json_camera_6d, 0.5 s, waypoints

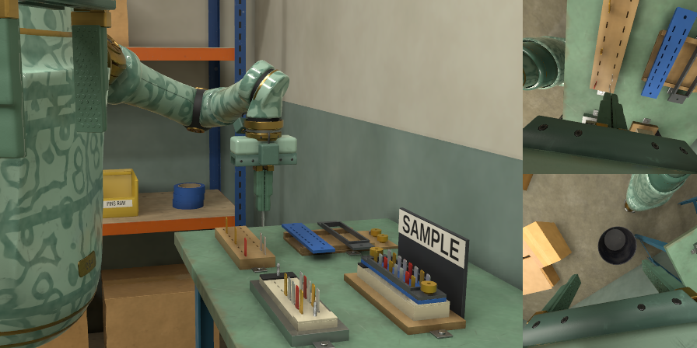R -130 -31 420, -1 98 18, 14 -18 97, 110. L 3 53 1201, -1 98 18, 96 -4 26, 0. Base. Camera 384, 1 -98 -18
{"right": {"position": [-0.130, -0.031, 0.420], "rotation": [-0.990, -0.032, 0.136, 0.140, -0.179, 0.974], "gripper": 0.110}, "left": {"position": [0.003, 0.053, 1.201], "rotation": [-0.264, -0.177, 0.948, 0.964, -0.041, 0.261], "gripper": 0.000}, "base": [0.000, 0.000, 0.000]}

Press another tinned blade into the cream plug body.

{"right": {"position": [-0.130, -0.031, 0.420], "rotation": [-0.990, -0.031, 0.136, 0.140, -0.180, 0.974], "gripper": 0.110}, "left": {"position": [0.048, 0.094, 1.022], "rotation": [-0.264, -0.177, 0.948, 0.965, -0.041, 0.261], "gripper": 0.000}, "base": [0.000, 0.000, 0.000]}
